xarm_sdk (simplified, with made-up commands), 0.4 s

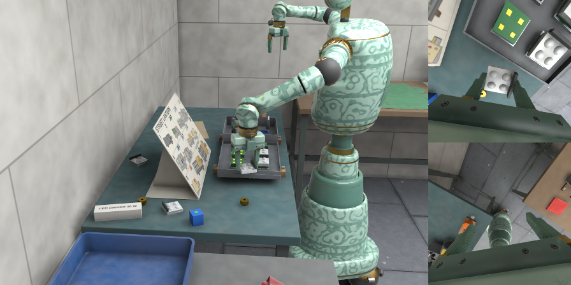R 419 -398 309, 1 0 -100, -50 -87 -1, 110. L 276 665 96, 0 0 -100, -83 -56 0, 55. Base. Camera -112 2054 792, 32 -86 -39, -94 -35 0
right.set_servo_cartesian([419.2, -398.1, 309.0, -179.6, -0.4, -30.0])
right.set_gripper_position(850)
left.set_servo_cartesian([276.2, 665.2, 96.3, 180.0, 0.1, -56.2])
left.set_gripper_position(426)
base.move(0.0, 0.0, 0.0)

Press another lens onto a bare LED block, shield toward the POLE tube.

right.set_servo_cartesian([419.3, -398.0, 309.0, -179.6, -0.4, -30.0])
left.set_servo_cartesian([293.2, 642.0, 109.1, 180.0, 0.2, -38.0])
left.set_gripper_position(349)
base.move(0.0, 0.1, 0.0)
